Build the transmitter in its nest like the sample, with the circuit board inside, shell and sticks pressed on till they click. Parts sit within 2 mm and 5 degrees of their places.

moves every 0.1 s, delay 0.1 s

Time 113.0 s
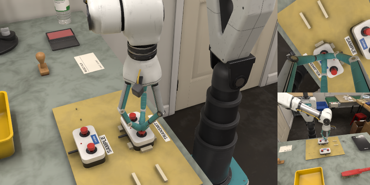C538 R501630385500600500419500559000t500498698i504504698m496504698e477524464

R501488500t500496498i498497497m503497497
R501470500t500473501i521511501m479511501
R502452500t500471501i531518501m469517501
R502441501t500471502m472516502e509474515
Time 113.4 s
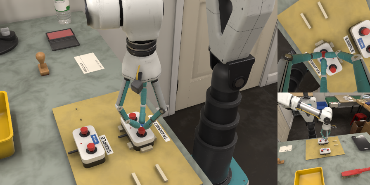C538 R501623385500600500419500559040t500473699i523513699m477513699e478520466

R502442501e510475513
R501459500t500493500
R502478499
hold
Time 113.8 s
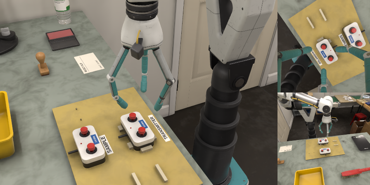C538 R501608386500600500419500559070t500459700i536521699m464521700e481514470

hold
hold
hold
R501520500t500506500i495497500m505497500
R500540500t500511500i491494500m510494500
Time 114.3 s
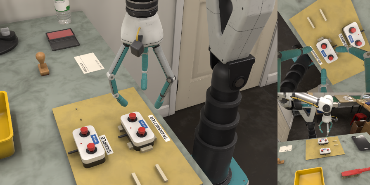C538 R501608386500600500419500559067t500460700i535520699m465520700e481514469

R501554500t500512500i490494500m511494500
R501553499t500512500i490494500m511494500
R502542499t500502499i498499499m503499499e494519489
R502531499t500509498i489494497m511494497e496514492
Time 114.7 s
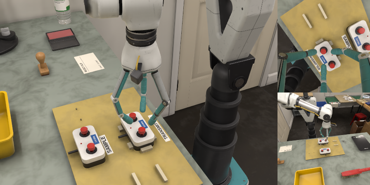C538 R501626386500600501419500559039t500474699i523513699m478513699e478522465

R501520499t500504500i497498500m503498500e498508495
R501513500
R501507500t500502500i498499500m503498500
Rt500511497i486492496m514492496
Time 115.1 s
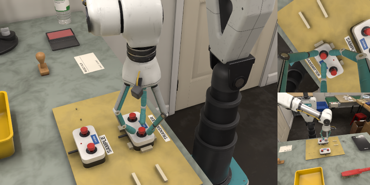C538 R501632386500600500419500559029t500479699i519510699m483510699e477524464

Rt500502500i498499500m502499500
Rt500495501i505503502m494503502
Rt500493502i507505503m491505502
Rt500497501i503502501m495503501
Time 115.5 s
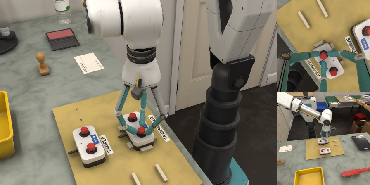C538 R501632386500600500419500559029t500479699i518510699m482510699e477524464

R502500499t500504500i496498500m504498500
R502502499t500505500m504498500
Rt500505500i496497500m504497500
R501502499t500505500i496498500m504498500
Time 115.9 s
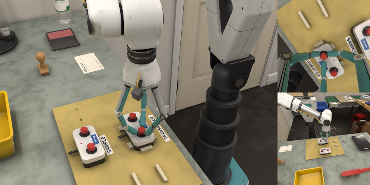C538 R501633386500600500419500559021t500483700i514508699m485509699e477524463

Rt500504500i496498500m504498500
Rt500504498i494497498m506497498
Rt500509497i489493496m511494496
Rt500511496i486492494m513492494
